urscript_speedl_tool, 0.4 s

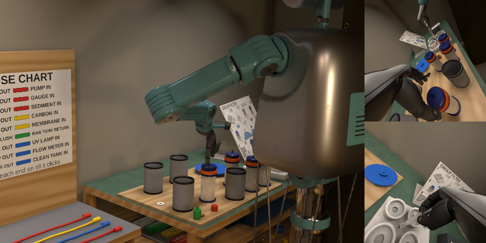R 427 466 2060, 0 100 0, -68 -1 74, 8, tips 15 35 124, 24 59 125, 6 59 124. L 114 484 1662, 0 100 0, -17 0 -99, 77, tips 15 -1 124, 24 -92 125, 6 -93 125. Base. Camera 658, 1 21 98, 100 -3 0

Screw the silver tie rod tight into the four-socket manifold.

speedl(in_tool([-0.002, -0.001, 0.015, 0.00, 0.00, 0.00]), a=5) # right
rq_move(255) # right
set_thumb([0.000, 0.000, 0.000]) # right
set_index([0.000, 0.000, 0.000]) # right
set_middle([0.000, 0.000, 0.000]) # right
speedl(in_tool([0.000, 0.000, 0.000, 0.00, 0.00, 0.00]), a=5) # left
rq_move(51) # left
set_thumb([0.000, 0.000, 0.000]) # left
set_index([0.000, 0.000, 0.000]) # left
set_middle([0.000, 0.000, 0.000]) # left
set_base([0.000, 0.000, 0.000])
